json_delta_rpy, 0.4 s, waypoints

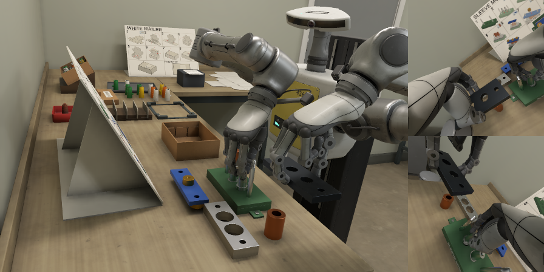R 503 325 66, -1 -4 -100, 90 44 -2, 8, tips 16 38 134, 26 64 135, 6 60 135, -11 47 60. L 497 485 139, 2 0 -100, -100 6 -2, 49, tips 13 -17 134, 25 -82 135, 7 -82 135, -11 -47 60. Base. Camera 882 892 388, -41 -84 -35, -91 41 8

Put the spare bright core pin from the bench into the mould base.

{"right": {"position": {"x": -0.5, "y": -0.3, "z": -2.9}, "grip": 0.00, "thumb": {"thumb_x": -5.0, "thumb_y": 16.1, "thumb_z": -5.9}, "index": {"index_x": -1.8, "index_y": -10.1, "index_z": -3.4}, "middle": {"middle_x": 0.1, "middle_y": -4.6, "middle_z": -2.2}, "ring": {"ring_x": 0.0, "ring_y": 0.1, "ring_z": 0.0}}, "left": {"position": {"x": -0.3, "y": -0.5, "z": 2.3}, "grip": 0.33, "thumb": {"thumb_x": 0.0, "thumb_y": -47.0, "thumb_z": -16.0}, "index": {"index_x": -2.2, "index_y": 23.2, "index_z": -5.3}, "middle": {"middle_x": -1.0, "middle_y": 24.8, "middle_z": -9.8}, "ring": {"ring_x": 0.0, "ring_y": -0.1, "ring_z": 0.0}}, "base": {"forward": 0.1, "left": 0.1, "turn_left": 0.0}}
